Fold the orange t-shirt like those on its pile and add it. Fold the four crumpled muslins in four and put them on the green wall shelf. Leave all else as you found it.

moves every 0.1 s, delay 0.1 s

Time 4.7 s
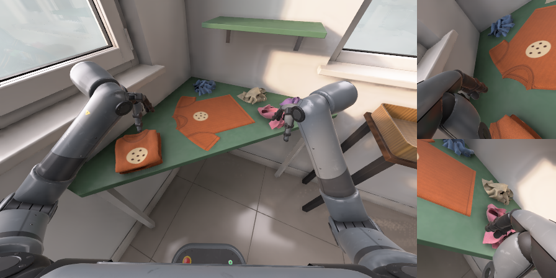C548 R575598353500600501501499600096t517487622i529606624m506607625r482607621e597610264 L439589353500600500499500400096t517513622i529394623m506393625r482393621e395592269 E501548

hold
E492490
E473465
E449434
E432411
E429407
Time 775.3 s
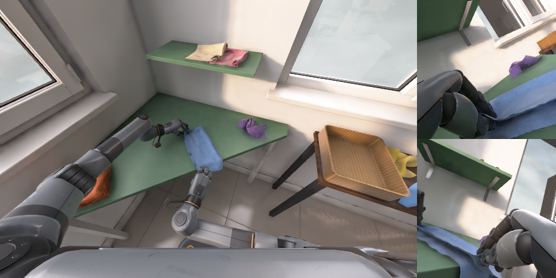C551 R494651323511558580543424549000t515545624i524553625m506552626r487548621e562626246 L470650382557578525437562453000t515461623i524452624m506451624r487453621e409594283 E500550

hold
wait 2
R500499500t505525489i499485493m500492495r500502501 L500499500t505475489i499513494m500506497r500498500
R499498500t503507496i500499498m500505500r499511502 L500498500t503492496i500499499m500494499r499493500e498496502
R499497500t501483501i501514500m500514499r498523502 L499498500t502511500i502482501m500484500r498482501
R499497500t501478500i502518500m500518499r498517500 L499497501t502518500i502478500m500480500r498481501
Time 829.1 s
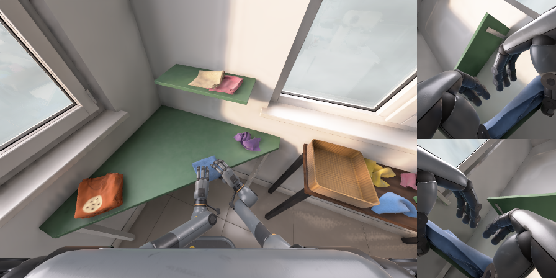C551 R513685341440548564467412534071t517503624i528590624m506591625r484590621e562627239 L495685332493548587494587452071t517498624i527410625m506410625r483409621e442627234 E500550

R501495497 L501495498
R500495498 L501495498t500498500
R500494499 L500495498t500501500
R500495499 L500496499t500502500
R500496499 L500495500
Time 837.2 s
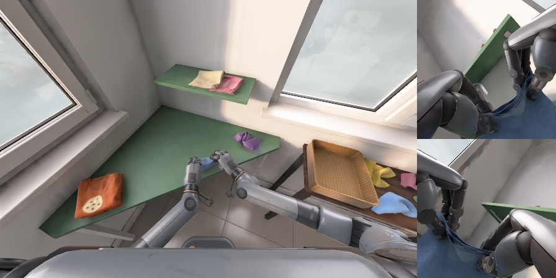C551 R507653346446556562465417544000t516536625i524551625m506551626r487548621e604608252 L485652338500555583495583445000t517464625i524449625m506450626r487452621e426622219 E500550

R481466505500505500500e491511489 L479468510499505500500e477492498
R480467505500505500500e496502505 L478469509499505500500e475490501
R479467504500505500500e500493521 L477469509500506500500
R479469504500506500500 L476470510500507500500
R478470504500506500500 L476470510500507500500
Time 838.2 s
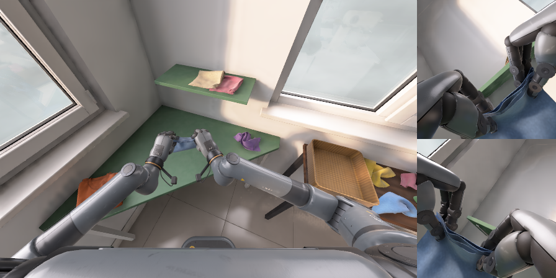C551 R485619350460556572476417551000t517536625i524551625m506551626r487548621e595607270 L462618347518556581483583446000t517464625i524449625m506450626r487452621e391600227 E500550

R479469505500505500500e477506515 L476469509500505500500e475466508
R479469504501505500500e474508512 L476470509500505500500e479466505
R479469504500506500500e473504515 L476469508501505500500
R479469504500506500500e472500518 L476469509501505500500e482459504
R479469504500505500500e470498518 L475470509500505500500e484454505
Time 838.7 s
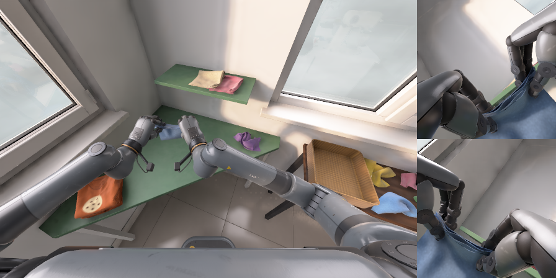C551 R473602352467556576481418553000t517536625i524551625m506551626r487548621e581609279 L451601351527556579478583449000t517464625i524449625m506450626r487452621e379580231 E500550

R479469505500505500500e469497517 L475469509500505501500e487456502
R480471504500505499500 L477471508500504501500e492466498
R482474503501505499500 L479474507500503500500e496477497
R486480502501504500500 L482480506501503500500e498487496
R491485502 L486486504501502500500e499494495
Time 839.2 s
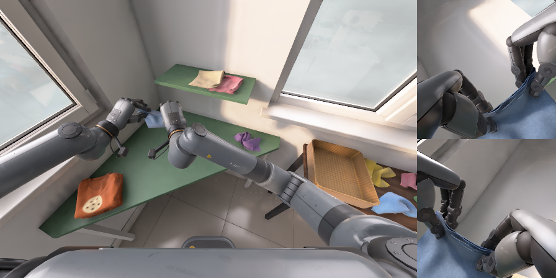C551 R462587354474556578485417555000t517536625i524552625m506551626r487548621e565607286 L440587355533556576473583451000t517464625i524449625m506450626r487452621e375563230 E500550

R496491502500502500500 L492492503e500497498
L496497502e500499499
Le500501499
hold
hold
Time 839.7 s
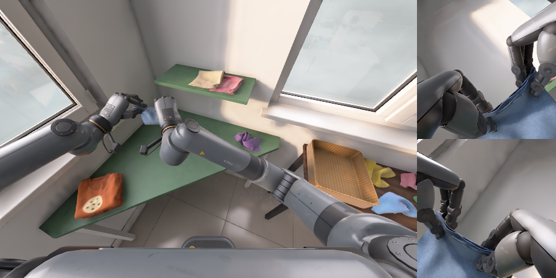C551 R460585354475557579486418555000t517536625i524552625m506551626r487548621e562606287 L439585355534556576473583451000t517464625i524449625m506450626r487452621e375562230 E500550

hold
hold
hold
hold
hold
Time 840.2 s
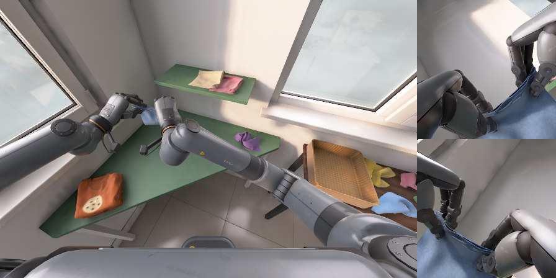C551 R460585354475557579486418555000t517536625i524552625m506551626r487548621e563606287 L439585355534556576473583451000t517464625i524449625m506450626r487452621e375562230 E500550

hold
hold
hold
B504500500
B515500500
B530500499
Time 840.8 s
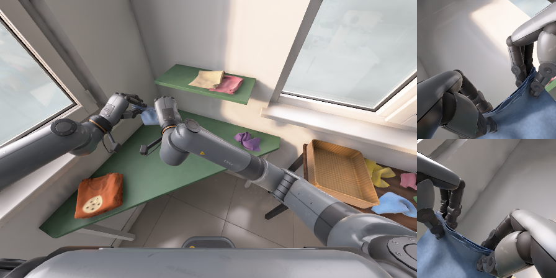C550 R460585354475556579486417555000t517536625i524552625m506551626r487548621e562606289 L439584356534555576473583452000t517464625i524449625m506450626r487452621e375562232 E500550

B544500498
B552500498
B555500498
B552500498
B543500499
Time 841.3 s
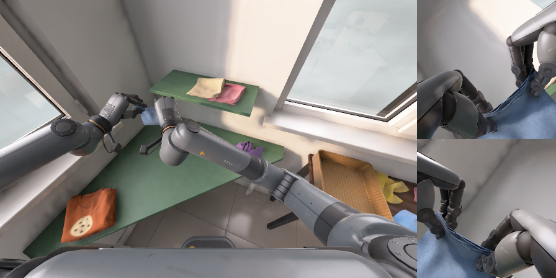C551 R460586354475557578486418555000t517536625i524552625m506551626r487548621e563606288 L439585355534556576473583451000t517464625i524449625m506450626r487452621e375562231 E500550

B529500499
B513500500
hold
hold
hold
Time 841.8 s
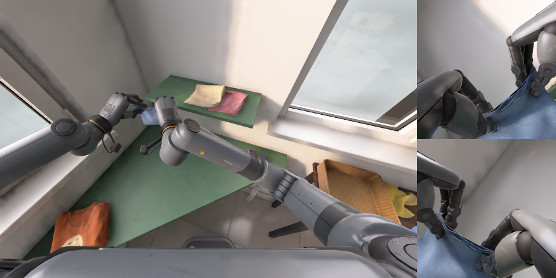C551 R460585354475557579486418555000t517536625i524552625m506551626r487548621e563606287 L439585355534556576473583451000t517464625i524449625m506450626r487452621e375562230 E500550

hold
hold
hold
hold
hold
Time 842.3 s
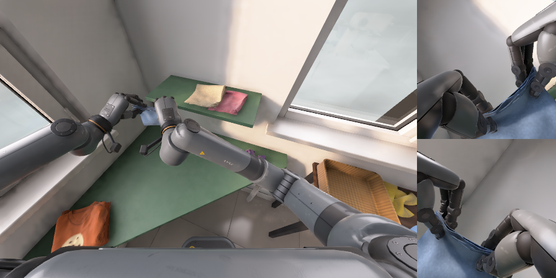C551 R460585354475557579486418555000t517536625i524552625m506551626r487548621e563606287 L439585355534556576473583451000t517464625i524449625m506450626r487452621e375562229 E500550

R500499499 L500499499500500500500
hold
R501501501
hold
hold
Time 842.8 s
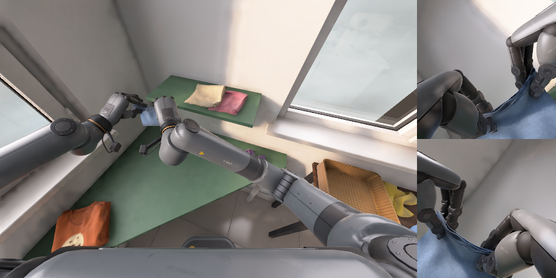C551 R460585354475557579486418555000t517536625i524552625m506551626r487548621e562606287 L439585355534556576473583451000t517464625i524449625m506450626r487452621e375562230 E500550

hold
hold
hold
hold
hold
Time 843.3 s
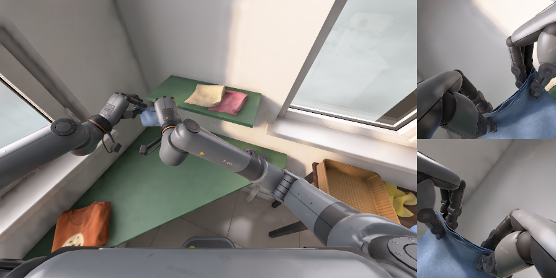C551 R460585354475556579486417555000t517536625i524552625m506551626r487548621e562606287 L439585355534556576473583451000t517464625i524449625m506450626r487452621e375562230 E500550

hold
hold
hold
hold
hold
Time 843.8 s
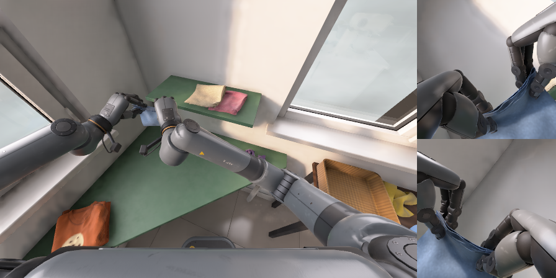C551 R460585354475556579486417555000t517536625i524552625m506551626r487548621e562606287 L439585355534556576473583451000t517464625i524449625m506450626r487452621e375562230 E500550

hold
hold
hold
hold
hold
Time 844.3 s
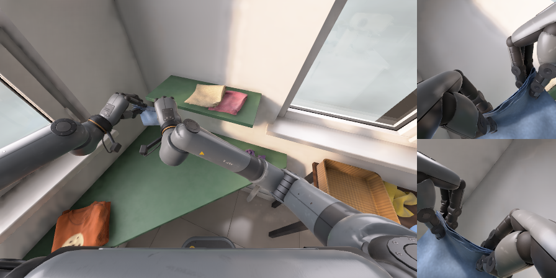C551 R460585354475556579486417555000t517536625i524552625m506551626r487548621e562606287 L439585355534556576473583451000t517464625i524449625m506450626r487452621e375562230 E500550

hold
hold
hold
hold
hold
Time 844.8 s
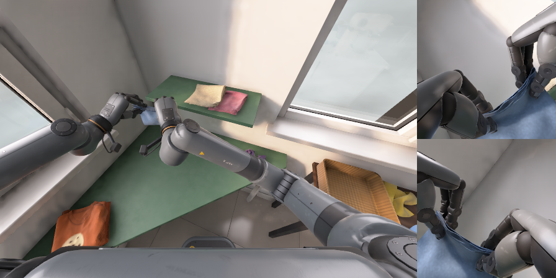C551 R460585354475556579486417555000t517536625i524552625m506551626r487548621e562606287 L439585355534556576473583451000t517464625i524449625m506450626r487452621e375562230 E500550

hold
hold
hold
hold
hold
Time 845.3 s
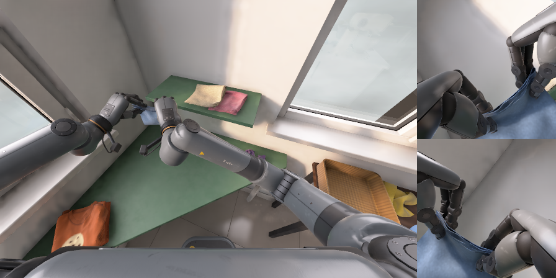C551 R460585354475556579486417555000t517536625i524552625m506551626r487548621e562606287 L439585355534556576473583451000t517464625i524449625m506450626r487452621e375562230 E500550

hold
hold
R499494500500501500500 L499495501500501500500
R498487500499502500500 L498488502500503500500
R497480501498504500500 L497480504499504501500
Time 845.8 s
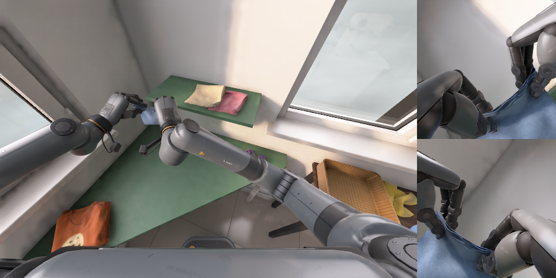C551 R460584354476556579487418555000t517537625i524552625m506551626r487548621e561606288 L439583356535556575472583451000t517464625i524449625m506450626r487452621e375561230 E500550

R496475504498506500500 L497475507498505501500
R496472506498507500500 L497472510497506500500
R497469508498507501500 L497470513497507500500
R498472510498507501500 L498473515497507501500
R498476511498507500500 L499476517498507501500e501498518
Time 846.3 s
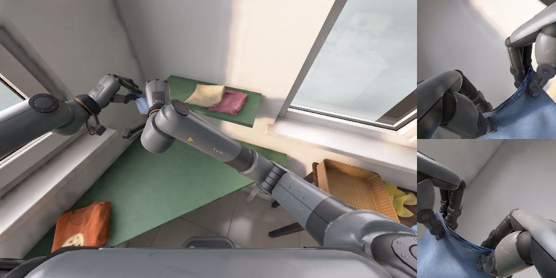C551 R458569357484560579494420560000t517537625i524552625m506551626r487548621e549600293 L438569360543559568466580451000t517464625i524449625m506450626r487452621e375552236 E500550

R499480513497507500500 L500480519498506500500e501502522
R501483515497506501500 L501484521497506500500e502503526
R503486519497506501500e493479514 L504486525497506501500e504503530
R506487524497506501500e497475516 L507486529497506502500e506504535
R509488529497505501500e497480511 L510488532497505502500e509505538
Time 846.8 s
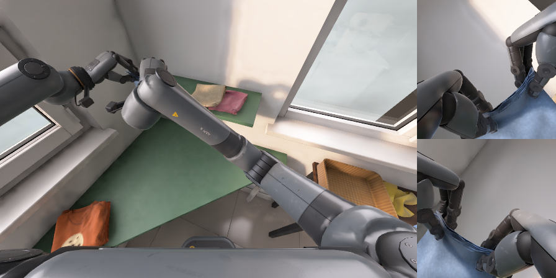C551 R459560365493564577503423564000t517537625i524552625m506551626r487548621e542590299 L439560372549563559459577452000t517464625i524449625m506450626r487452621e377554252 E500550

R510491530497504501500e496486507 L512491533497504501500
R510493529497503501500 L512493532497503501500
R510496528498502501500 L511496530498502501500
R510497527499501501500 L511499529499501501500
R511499528499501501500e499498501 L512500528499500501500
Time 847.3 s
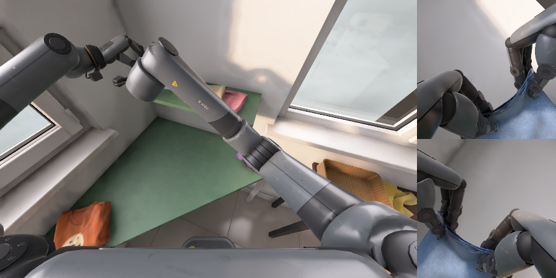C551 R463556381497568573508427568000t517537625i524552625m506551626r487548621e540584302 L444556389552567552455574450000t517464625i524449625m506449626r487452621e384558271 E500550

R511500528 L513500528499500501500
R512501528499500500500 L512500528499500501500
R513501528 L513501529499500501500
R513503529499500501500 L513502528499500501500
R514503529 L514503528499499501500e523496525
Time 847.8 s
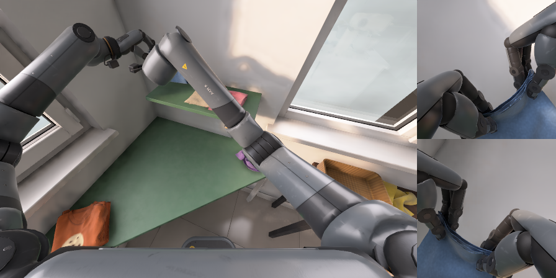C551 R469557396497570572509429570000t517537625i524552625m506551626r487548621e541580303 L450556404552569550453572449000t517465625i524449625m506449626r487452621e395560287 E500550

R514504529499499501500 L514504528
R513505526 L513504525
R512505522 L511505521500499501500
R509504517 L508503516
R506502511500500501500 L506502511
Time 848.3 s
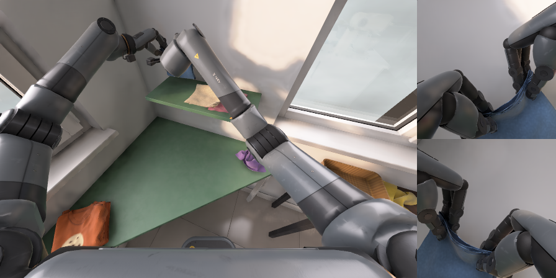C551 R476559410496571571509430571000t517537625i524551625m506551626r487548621e542577305 L456559418551571550453571447000t517465625i524449625m506449626r487452621e408558298 E500550

R503501505 L503501505
R501500501500500500500
hold
hold
L500500500499500500500
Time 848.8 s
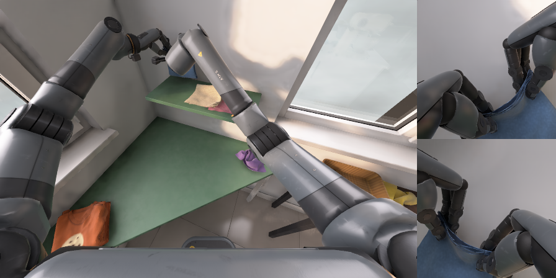C551 R477560413496571570510430571000t517537625i524551625m506551626r487548621e542576306 L457560420550570550453571447000t517465625i524449625m506449626r487452621e409558299 E500550

hold
hold
hold
hold
hold
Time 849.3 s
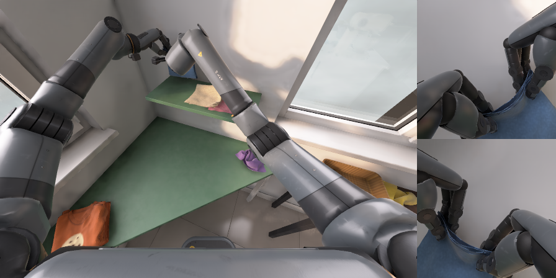C551 R477560413496571570510430571000t517537625i524551625m506551626r487548621e542576305 L457560420550571549453570447000t517465625i524449625m506449626r487452621e410558299 E500550

R500502502 L500502501
R500505504 L500505503
R500508505 L500508505
R500510505 L500510506
R500513504501500499500 L500512505
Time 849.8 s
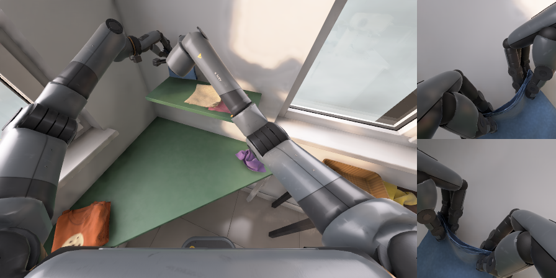C551 R477563415496571570510430571000t517537625i524551625m506551626r487548621e542576305 L457563422550571549453571447000t517465625i524449625m506449626r487452621e412559301 E500550

R499514502 L500514502501500500500
R498515498502499500500 L498515497
R497514493 L497514493501500499500
R496512490501500499500 L496513490502500499500
R495510488502500499500 L495510489
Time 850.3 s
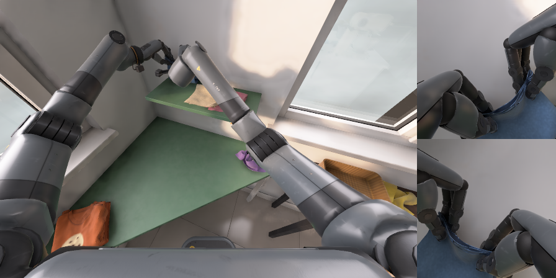C551 R476571413496569572508428569000t517537625i524551625m506551626r487548621e542581303 L456571420551569551454572448000t517465625i524449625m506449626r487452621e410565298 E500550

R494509487 L494508487501500500500e484506487
R495508486 L494507486501500499500e483505486
R494507486 L495508485
R494508486 L494508486
R494508487 L494508487
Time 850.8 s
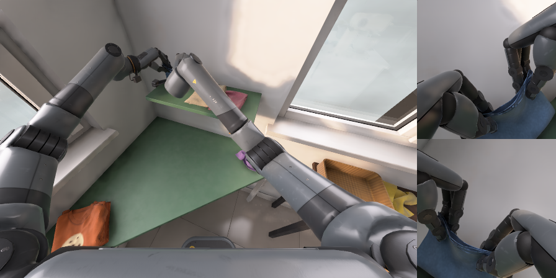C551 R473575406496568573508427568000t517537625i524551625m506551626r487548621e543587300 L453575413551568552454573449000t517465625i524449625m506449626r487452621e402568291 E500550

R495509487 L495509488
R495510487 L495509488
R495510488 L495510488
R495510488 L495510488
R495510488 L495510488
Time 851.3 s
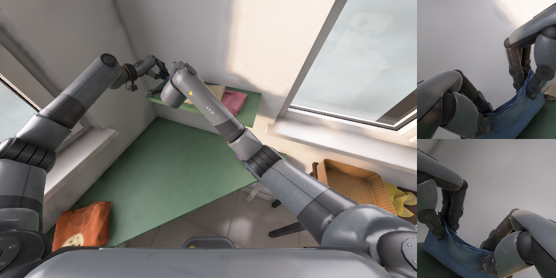C551 R470580399496568573508427568000t517537625i524551625m506551626r487548621e543592297 L450580407551568552454573449000t517465625i524449625m506449626r487452621e396571285 E500550

R495511489 L495510488
R495511489e501505496 L495511488
R496510489e502505496 L495511489
R496511489e501507495 L496511490
R496510490 L496510490
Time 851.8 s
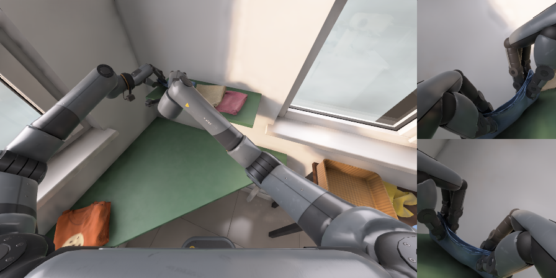C551 R467586393496568573508427568000t517537625i524551625m506551626r487548621e544596294 L447586401551568552454573449000t517465625i524449625m506449626r487452621e393575279 E500550

R496508491 L497508491
R497506493 L497506493
R498504495 L498504496
R499502498 L499503498
hold
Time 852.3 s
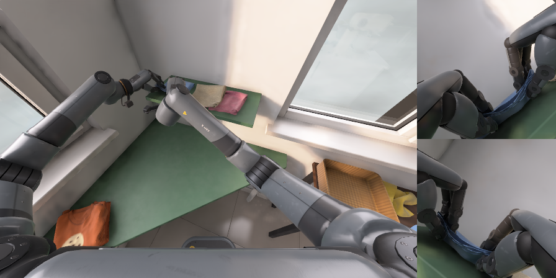C551 R466589390496568573508427568000t517537625i524551625m506551626r487548621e543598293 L446589397551568552454573449000t517465625i524449625m506449626r487452621e391576276 E500550

hold
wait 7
Rt504530487i499484493m500490494r500501500 Lt504469486i499517492m500510494r500498500
R500499499t502514494i500499499m500501498r499508501 L501498499t502485494i500501499m500498498r499492501
R500498499t500493499i501515501m500515499r498518501 Lt500505498i501487500m500485499r498482501
R500498499t500483499i501514499m500518499r498520500 L500498499t500515499i502481500m500482499r498480500
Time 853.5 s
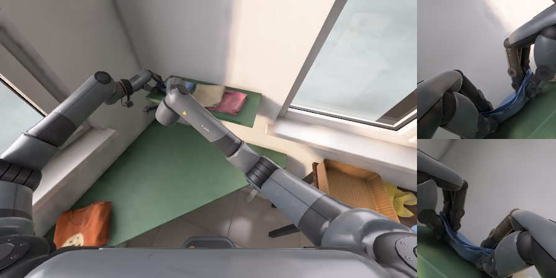C551 R466589390496568573508427568001t517538623i524556626m506556625r487556622e543598293 L446589397551568552454573449001t517462623i524445625m506444625r487444621e391576276 E500550

R499497499t500480500i502519499m500516499e501497503 L500497498t500519500i502482499m500485499r499485500
R498497498t500488500i501511499m500510499r499508499e503495505 L500497496t500513500m500490499r499491499
R498498496t500493501m500504500r500505500e503494505 L500498495
R498499495t500495501i500501500e503495504 L499499495i500499500m500498500r500498500
R498499495e501498502 L498498495t500503501
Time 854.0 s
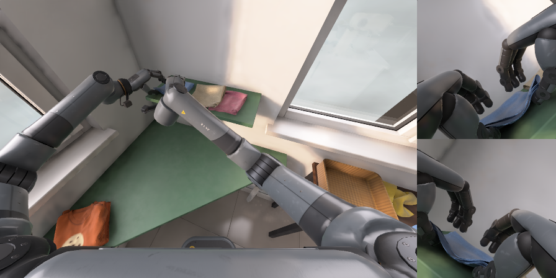C551 R465588388496568573508427568034t517523623i526573625m506573625r485572621e544596295 L446588395551568552454573449035t517479623i526427624m506428624r485428621e389575274 E500550

R497498495e499500501 L498498494
R496497494t499496500 L498497493
R496497492 L498497493
R497498491t500499500 L497497492t500499500e494494493
R497498491t500502500 L497498491
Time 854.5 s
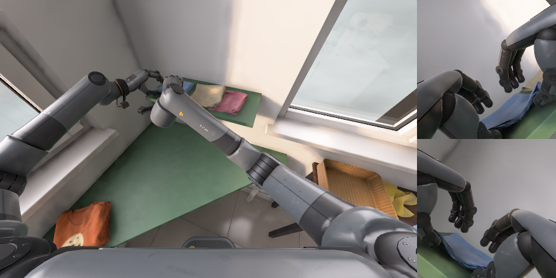C551 R464587385496568573508427568038t517519624i526573625m506572625r485573621e544596294 L445586392551568552454573449036t517480624i526428625m506428624r485428621e387573271 E500550

R496497491 L497498490t500498500
R496497489t500502500 L496497489
R495497488 L495497487
R495497486 L495497486
R494497484 L494497484
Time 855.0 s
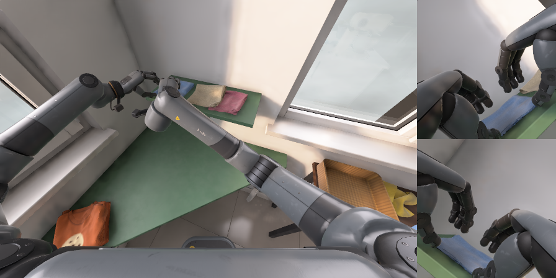C551 R461585379496568573508427568035t517521624i526573625m506572625r485573621e543597293 L443585385551568552454573449034t517479624i526428625m506428624r485428621e383571265 E500550

R493496482e500497502 L493496482
R492496480e502492507 L492496480
R493496481e500495504 L493496481
R496498488e498499501 L496498488
L498499496
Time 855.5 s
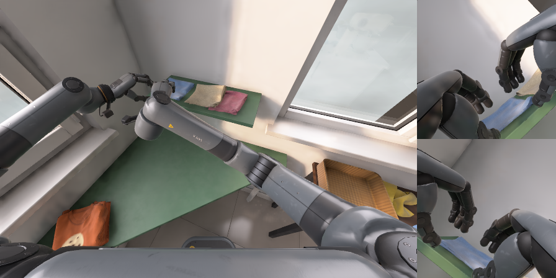C551 R458583370496568574508427568035t517521624i526573625m506572625r485573621e543596295 L439583376551568552454573449034t517479624i526428625m506428624r485428621e379569256 E500550

hold
hold
hold
hold
R500499498
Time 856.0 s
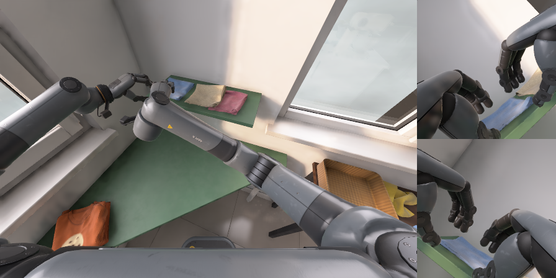C551 R458583370496568573508427568035t517521624i526573625m506572625r485573621e543596294 L439583376551569552454573449034t517479624i526428625m506428624r485428621e379569256 E500550

L500499499
hold
hold
hold
B496500500
B485500500
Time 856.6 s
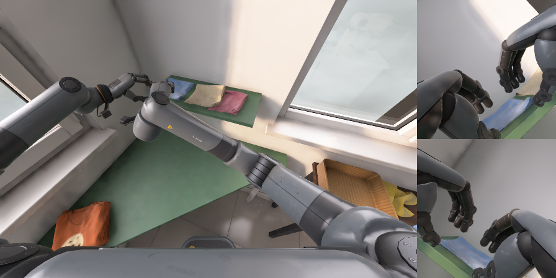C551 R458583369496568573508427568035t517521624i526573625m506572625r485573621e543596294 L439583376551569552454573449034t517479624i526428625m506428624r485428621e379569255 E500550

L500499498 B470500500
B457500500
B448500500
B444500500
B447500500
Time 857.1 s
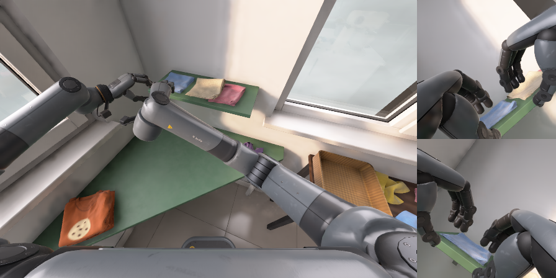C551 R458583369496568573508427568035t517521624i526573625m506572625r485573621e543596292 L439583376551569552454573449034t517479624i526428625m506428624r485428621e379569253 E500550

B455500500
R500503506 B467500500
B483500500
hold
hold
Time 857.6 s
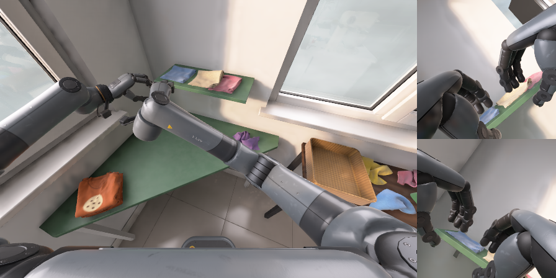C550 R458583370496567574508427567035t517521624i526573625m506572625r485573621e543596296 L439582376551568552454573450034t517479624i526428625m506428624r485428621e379569257 E500550

hold
hold
hold
hold
hold
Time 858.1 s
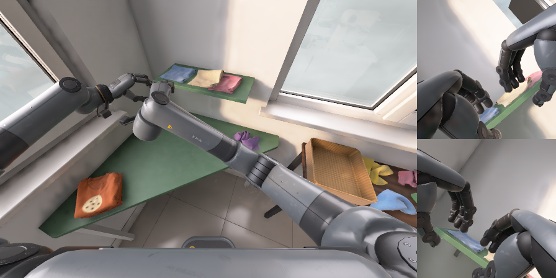C551 R457583370496568574508427568035t517521624i526573625m506572625r485573621e543596295 L439583376551569552454573449034t517479624i526428625m506428624r485428621e379569256 E500550

hold
hold
hold
R500501499 L500501499
R500507499e500507500 L500507499e500507500
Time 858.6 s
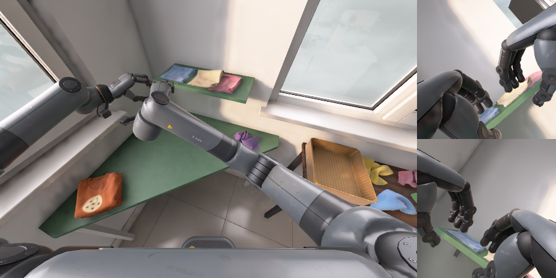C551 R457583369496568573508427568035t517521624i526573625m506572625r485573621e543596294 L439583376551569552454573449034t517479624i526428625m506428624r485428621e379569255 E500550

R500515500e500516500 L500515500e500515500
R500522501e500521500 L500521501e500521500
R500526501e501523499 L500525501e501524500
R500525500e501523499 L500525500e501524500
R500523499e500522499 L501524499e500523500
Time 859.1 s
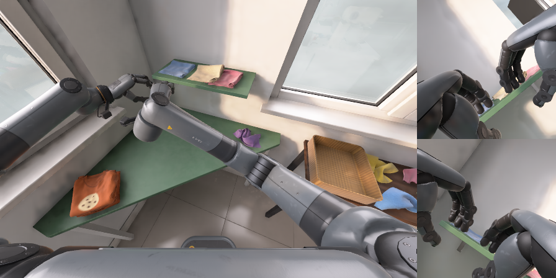C551 R458585369497568573508427568035t517521624i526573625m506572625r485573621e543598294 L439584376551569552454573449034t517479624i526428625m506428624r485428621e380571255 E500550

R500518499e500520500 L501519499e500520500
R500518499e500520500 L500518500e500519500
R500520500e500520500 L500520500e500520500
R500520500e500520500 L500520500e500520500
R501520500e501520500 L500520500e500520500
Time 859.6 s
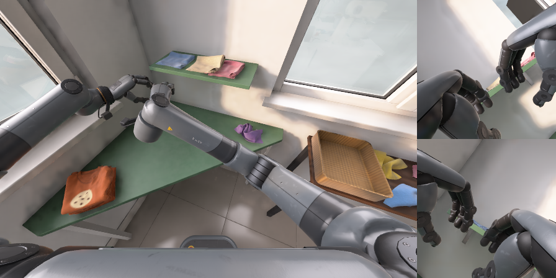C551 R457585369496568573508427568035t517521624i526573625m506572625r485573621e543598294 L439585376551569552454573449034t517479624i526428625m506428624r485428621e380571256 E500550

R501519500e500519501 L500519500e500519500
R500518500e500520501 L500518499e500519500
R500513500e499518502 L500513500e499516500
R500507499e499511501 L500507500
hold
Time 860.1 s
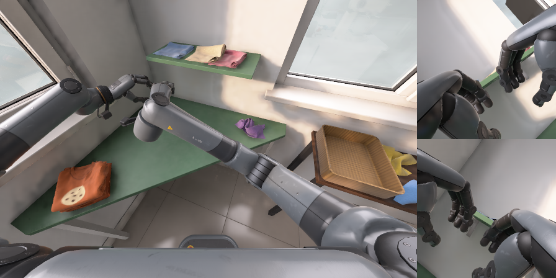C551 R457583369496568573508427568035t517521624i526573625m506572625r485573621e543596294 L439583376551569552454573449034t517479624i526428625m506428624r485428621e379569256 E500550

hold
L501501499
hold
Rt500501500i500499500m500499500r500498500
R505501500501500500500t500502500r500496500 L499500498499500500500
